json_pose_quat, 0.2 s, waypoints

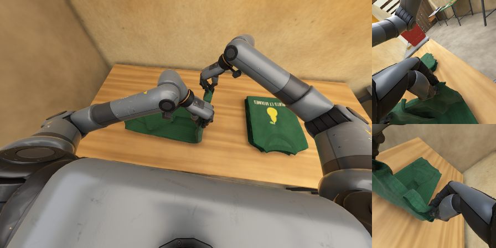R 566 -32 210, 0 -12 -99, 5 99 -12, 0, tips 14 38 124, 24 53 126, 6 57 127, -13 48 121. L 366 -21 210, -1 -11 -99, 4 99 -11, 3, tips 15 -32 124, 24 -50 125, 6 -52 126, -13 -49 121. Base. Head 9 62. Camera 114 10 672, 46 7 -88, 16 -99 0
{"right": {"position": [0.566, -0.032, 0.210], "rotation": [0.000, 0.026, 0.998, -0.060], "gripper": 0.000, "thumb": [0.014, 0.038, 0.124], "index": [0.024, 0.053, 0.126], "middle": [0.006, 0.057, 0.127], "ring": [-0.013, 0.048, 0.121]}, "left": {"position": [0.366, -0.021, 0.210], "rotation": [0.005, -0.020, -0.998, 0.057], "gripper": 0.003, "thumb": [0.015, -0.032, 0.124], "index": [0.024, -0.050, 0.125], "middle": [0.006, -0.052, 0.126], "ring": [-0.013, -0.049, 0.121]}, "base": [0.000, 0.000, 0.000], "head": [0.156, 1.083]}

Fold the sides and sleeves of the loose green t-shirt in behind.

{"right": {"position": [0.568, -0.008, 0.218], "rotation": [0.001, 0.025, 0.998, -0.066], "thumb": [0.023, 0.080, 0.101], "index": [0.022, 0.026, 0.112], "middle": [0.006, 0.040, 0.118], "ring": [-0.012, 0.047, 0.121]}, "left": {"position": [0.368, 0.003, 0.218], "rotation": [0.003, -0.020, -0.998, 0.063], "gripper": 0.000, "thumb": [0.023, -0.075, 0.102], "index": [0.022, -0.024, 0.111], "middle": [0.006, -0.036, 0.117], "ring": [-0.012, -0.048, 0.121]}}
